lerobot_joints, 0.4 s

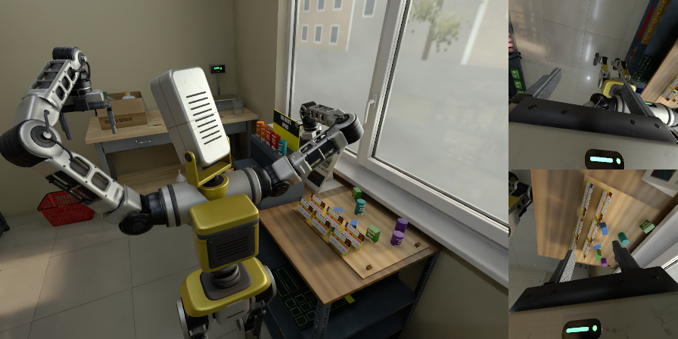R joints 22 127 -26 101 -65 94 -40, 248 -540 349, -18 -13 -97, 55 -83 1, 68. L joints 8 146 26 86 -29 115 -159, 271 298 584, 0 0 -100, 0 -100 0, 110. Torso joints 467. Base. Camera -645 172 874, 80 -37 -48, -42 -91 0
{"right_j1.pos": 22.4, "right_j2.pos": 127.0, "right_j3.pos": -26.1, "right_j4.pos": 101.0, "right_j5.pos": -65.2, "right_j6.pos": 94.4, "right_j7.pos": -39.7, "right_grip.pos": 62, "left_j1.pos": 8.1, "left_j2.pos": 146.3, "left_j3.pos": 26.1, "left_j4.pos": 85.8, "left_j5.pos": -28.5, "left_j6.pos": 115.4, "left_j7.pos": -158.9, "left_grip.pos": 100, "t1.pos": 467.4, "forward.pos": 0.0, "left.pos": 0.0, "turn_left.pos": 0.0}

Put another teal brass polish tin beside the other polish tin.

{"right_j1.pos": 21.9, "right_j2.pos": 125.8, "right_j3.pos": -37.6, "right_j4.pos": 92.3, "right_j5.pos": -60.4, "right_j6.pos": 89.1, "right_j7.pos": -15.0, "right_grip.pos": 62, "left_j1.pos": 8.1, "left_j2.pos": 146.3, "left_j3.pos": 26.1, "left_j4.pos": 85.8, "left_j5.pos": -28.5, "left_j6.pos": 115.4, "left_j7.pos": -159.0, "left_grip.pos": 100, "t1.pos": 467.4, "forward.pos": 0.2, "left.pos": 0.0, "turn_left.pos": 0.0}
